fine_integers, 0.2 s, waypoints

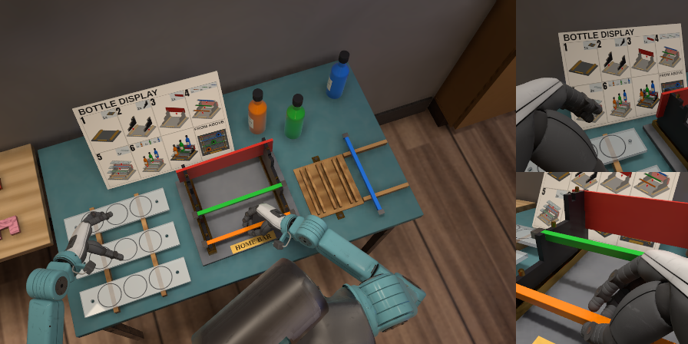R 413 -87 66, 1 62 -78, 100 4 4, 11, tips 16 34 123, 22 61 124, 4 60 122. L 474 264 241, 0 -64 -77, -100 1 0, 96, tips 15 12 123, 21 -106 124, 4 -106 125. Base. Camera 32 51 1493, 35 -15 -93, -37 -93 1
41294,-8678,6596,-17965,-18936,-6707,1138,1610,3405,12331,2250,6101,12384,392,5984,12198,47375,26360,24098,18125,-18210,6573,9600,1519,1200,12309,2119,-10568,12423,408,-10622,12529,0,0,0

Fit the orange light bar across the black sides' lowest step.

41341,-9673,8988,-18011,-18940,-6754,1535,1622,3299,12339,2245,6340,12384,395,6210,12193,47366,26356,24121,18129,-18214,6566,9600,1513,1192,12312,2123,-10561,12426,408,-10614,12531,6,-39,-1
